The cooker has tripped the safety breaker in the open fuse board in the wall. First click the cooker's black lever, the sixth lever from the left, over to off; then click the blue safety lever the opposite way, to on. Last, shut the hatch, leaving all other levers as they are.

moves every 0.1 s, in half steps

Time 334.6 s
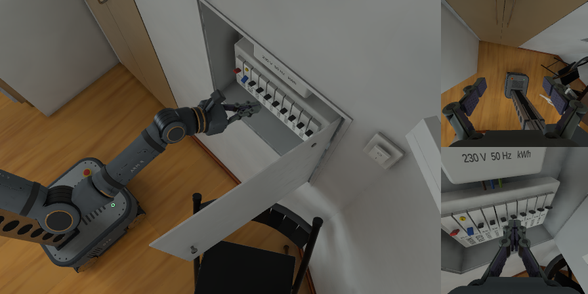C568 R509705357587534536537504407000e392699293 L305648467533594509577478440106e215626439

R562500523516502477500
R550500522510502484500
R538502521
R523504514
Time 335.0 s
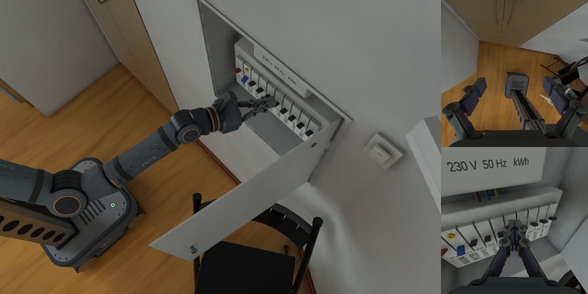C568 R518706361590523537537506407000e395699302 L305648468533594509577478440106e215626439

R512508509
R503514503
R498522500
R499524498
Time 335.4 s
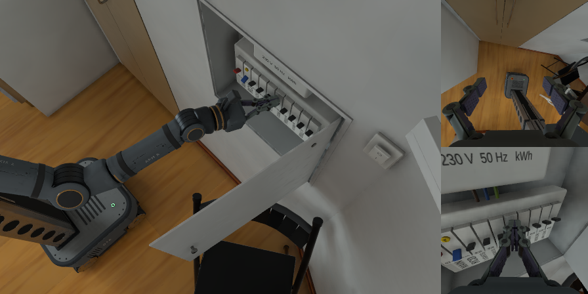C568 R520708362590523537536506407000e395699305 L305648468533594509577478440106e215626439

R497526497
R497526497
R495530497
hold
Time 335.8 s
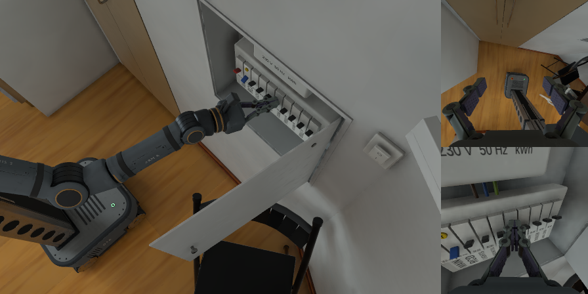C568 R520709362591520537537506407000e395699306 L305648467533594509577478440106e215626439

hold
R497528497
hold
hold
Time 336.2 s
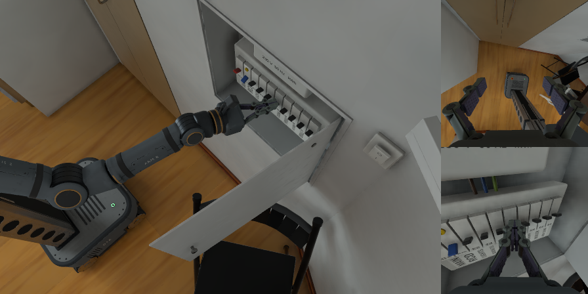C568 R519712362591521537536506407000e394700306 L305648467533594509577478440106e215626439

hold
R480494487
R458490480
R429498489497498503500
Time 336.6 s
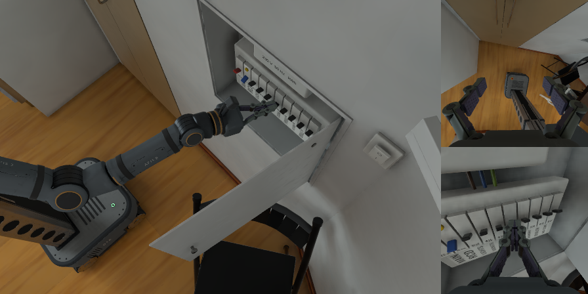C568 R518713361590523537536506407000e393701303 L305648468533594509577478440106e215626439

R412508514495494505500
R406526544490492506500
R410538567490490508500
R415548581488490509500
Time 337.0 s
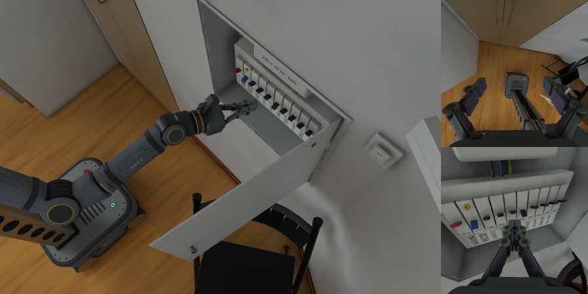C568 R504715365588526539539504408000e387706298 L305648467533594509577479440106e215626439

R424550587488490509500
R450542583490490508500
R480530577492492506500 L497498497
R510514562
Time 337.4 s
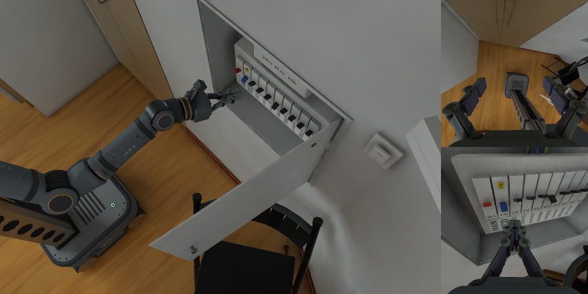C568 R496723378585533541543500410000e382711306 L305648468533594509577478440106e215626439

R524504547
R523498526
R514498511
hold
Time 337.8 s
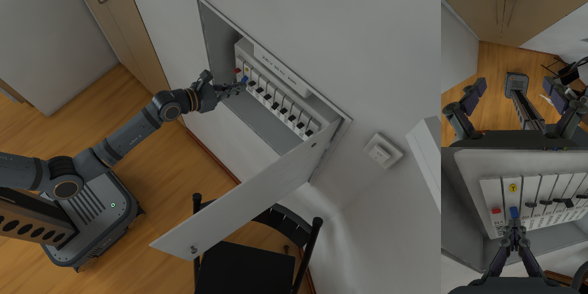C568 R499724384584534542544500410000e384709314 L305648468533594509577478440106e215626439

hold
hold
hold
hold
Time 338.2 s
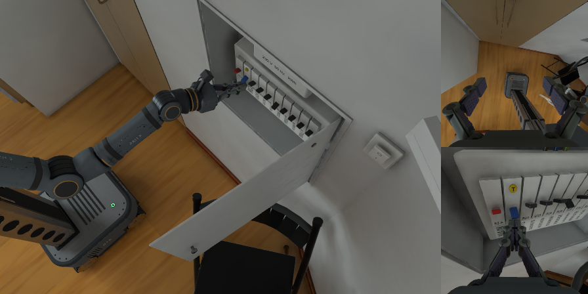C568 R499724384584534542544500410000e384709314 L305648468533594509577478440106e215626439

hold
hold
R499498496
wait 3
R500496498
R500490500
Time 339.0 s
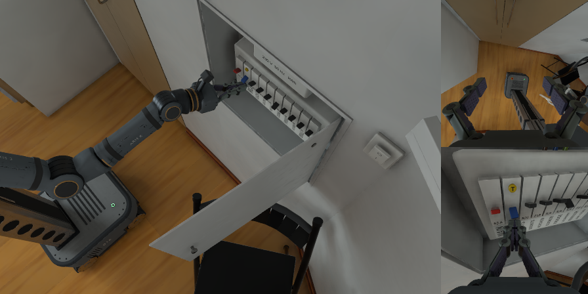C568 R499724384584534542544500410000e384709314 L305648468533594509577478440106e215626439

R500482500
R498474500
R499466498
R499462498
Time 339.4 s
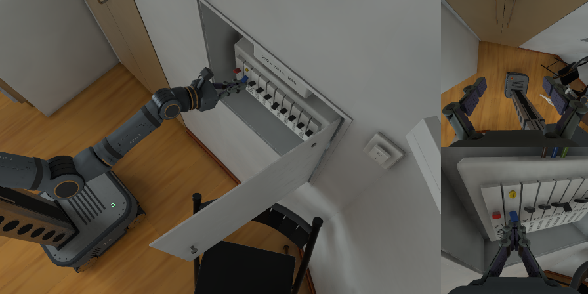C568 R499721384584535541544500410000e385709314 L305648468533594509577478440106e215626439

R499458498
R497450497
hold
hold
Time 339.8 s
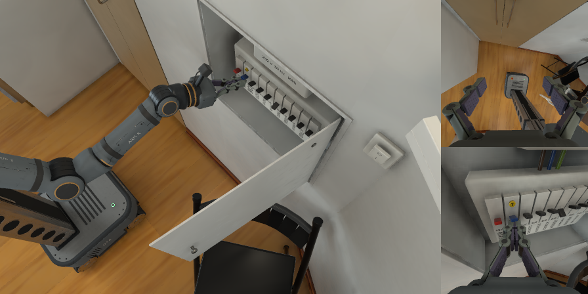C568 R499716384584535541544500410000e385708313 L305648467533594509577479440106e215626439

R502486500
hold
hold
hold
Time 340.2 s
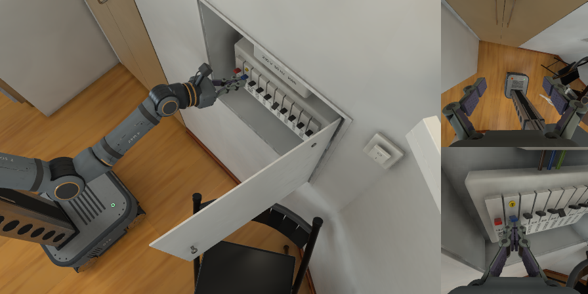C568 R499716384584536541544500410000e385708313 L305648468533594509577478440106e215626439

R491496494
R481504485
R459504472
R445498454500500500500
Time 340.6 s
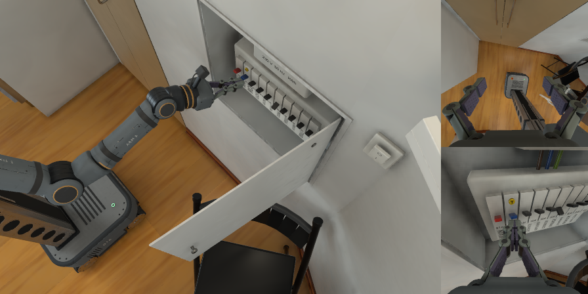C568 R496717382584534542544500410000e384709310 L306648468533594509577478440106e215626439

R460476435498504510500
R490446420498510518500
R519420410496514526500
R533404405495516530500
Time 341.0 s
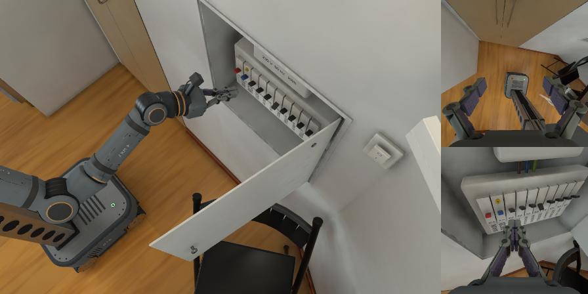C568 R494709370583541537540502408000e385707299 L305648467533594509577478440106e215626439

R537390406497516530500
R533382405498514526500
R530378406501514523500
R528376408503514521500
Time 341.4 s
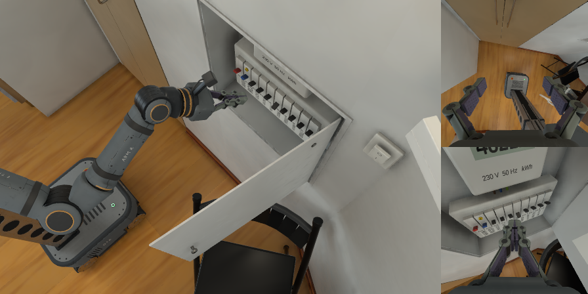C568 R499691356579553531533507406000e396694291 L305648468533594509577478440106e215626439

R527376410506514518500
R525374409507514516500
R523376409509514512500
R522376407510514511500
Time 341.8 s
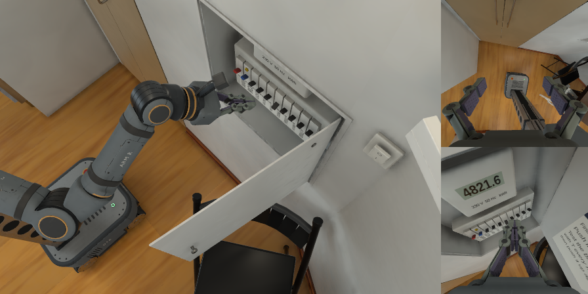C568 R504673343576559528525513404000e403681285 L305648468533594509577478440106e215626439

R518376406514512510500
R517378403515512508500
R516382399519512507500
R517386395519512505500
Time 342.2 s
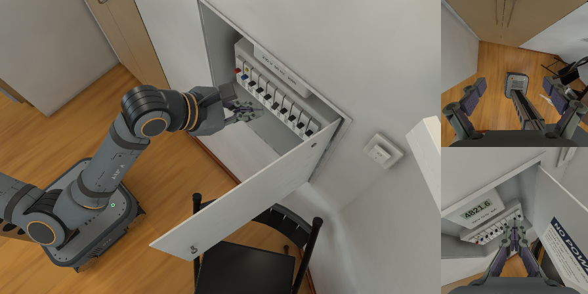C568 R507654328575560528518522404000e406670281 L305648467533594509577478440106e215626439

R516394389524512504500
R515402382526512504500
R518418373528512504500
R519438365529514507500
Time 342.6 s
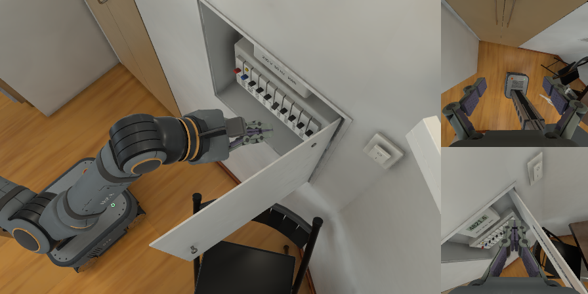C568 R510640310575558532511536407000e406660278 L305648467533594509577478440106e215626439

R523472359530514511500
R523506359531514516500
R521542365532514520500
R517570377531512524500
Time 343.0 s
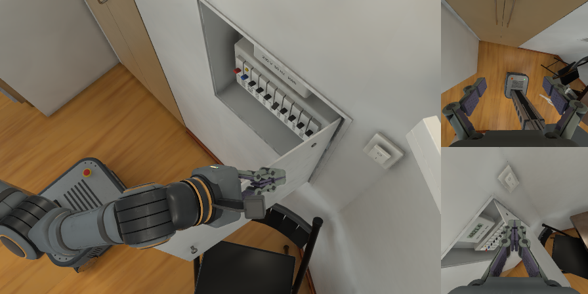C568 R513641288572559537501552414000e406654275 L305648467533594509577478440106e215626439

R503594398532508528500
R489606425533504533500
R473598465531496534500
R464578498526490531500
